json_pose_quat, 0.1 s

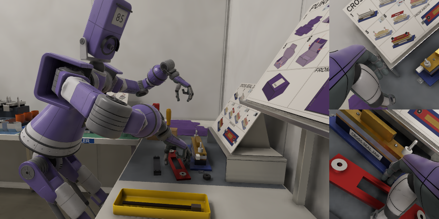R 470 -76 24, -1 8 -100, 97 26 1, 70, tips 15 4 125, 24 89 126, 6 89 126, -10 40 66. L 504 277 261, 0 0 -100, -99 17 0, 41, tips 15 -19 125, 24 -75 125, 6 -75 125, -10 -40 66. Base. Camera 460 -887 382, -6 99 -16, 100 6 2
{"right": {"position": [0.470, -0.076, 0.024], "rotation": [0.031, -0.608, -0.793, -0.029], "gripper": 0.070, "thumb": [0.015, 0.004, 0.125], "index": [0.024, 0.089, 0.126], "middle": [0.006, 0.089, 0.126], "ring": [-0.010, 0.040, 0.066]}, "left": {"position": [0.504, 0.277, 0.261], "rotation": [0.002, -0.644, 0.765, 0.001], "gripper": 0.041, "thumb": [0.015, -0.019, 0.125], "index": [0.024, -0.075, 0.125], "middle": [0.006, -0.075, 0.125], "ring": [-0.010, -0.040, 0.066]}, "base": [0.000, 0.000, 0.000]}

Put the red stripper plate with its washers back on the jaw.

{"right": {"position": [0.470, -0.076, 0.020], "rotation": [0.031, -0.608, -0.793, -0.030], "thumb": [0.015, 0.005, 0.125], "index": [0.023, 0.089, 0.126]}, "left": {"thumb": [0.015, -0.019, 0.124]}}
